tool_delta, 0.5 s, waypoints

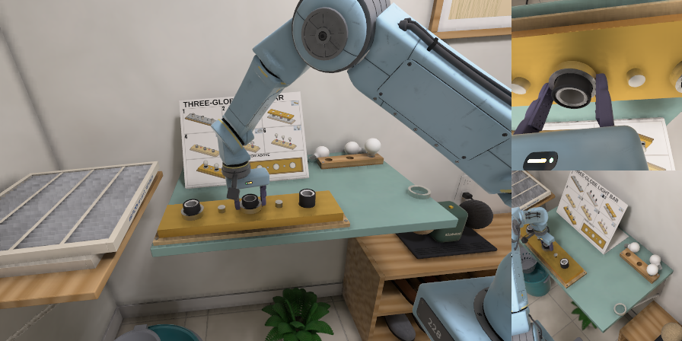R -64 374 583, 0 100 0, -98 0 -20, 56. Camera 432, -3 43 90, 100 6 0

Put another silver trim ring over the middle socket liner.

R501501504499501500510
